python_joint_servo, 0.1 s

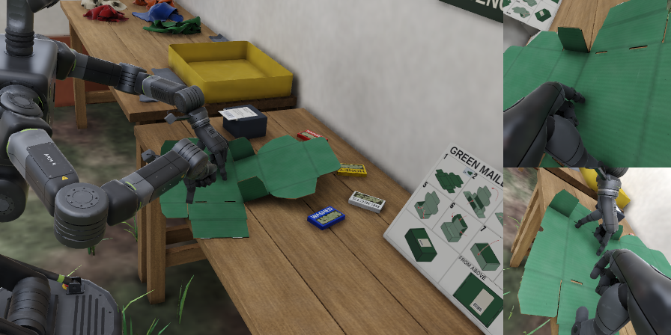R joints 72 63 -70 112 100 -49 -30, 456 -173 66, 6 15 -99, 36 92 16, 29, tips 16 16 107, 16 77 108, 6 43 74, -10 40 66, -21 39 59. L joints 69 31 -69 97 59 -61 14, 531 34 13, 1 -2 -100, -67 74 -2, 72, tips 15 15 121, 15 -102 125, 6 -43 74, -10 -40 66, -22 -39 60. Torso joints 208. Base. Camera 276 -1412 851, 22 84 -49, 97 -21 9
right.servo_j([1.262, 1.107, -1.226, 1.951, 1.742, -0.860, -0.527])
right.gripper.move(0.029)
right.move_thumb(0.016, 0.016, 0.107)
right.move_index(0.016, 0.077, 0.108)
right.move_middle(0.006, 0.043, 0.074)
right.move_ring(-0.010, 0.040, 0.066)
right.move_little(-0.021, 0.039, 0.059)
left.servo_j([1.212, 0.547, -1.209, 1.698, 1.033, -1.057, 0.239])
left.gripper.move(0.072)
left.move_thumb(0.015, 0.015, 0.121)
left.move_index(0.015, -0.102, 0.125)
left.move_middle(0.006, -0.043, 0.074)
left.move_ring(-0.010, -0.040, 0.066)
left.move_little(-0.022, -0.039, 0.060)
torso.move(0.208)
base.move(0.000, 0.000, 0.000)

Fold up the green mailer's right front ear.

right.servo_j([1.193, 1.185, -1.287, 2.023, 1.722, -0.758, -0.565])
right.move_index(0.017, 0.078, 0.108)
left.servo_j([1.196, 0.547, -1.220, 1.690, 1.013, -1.052, 0.252])
left.gripper.move(0.058)
left.move_thumb(0.018, 0.008, 0.123)
left.move_index(0.014, -0.092, 0.127)
left.move_little(-0.021, -0.039, 0.060)
torso.move(0.207)
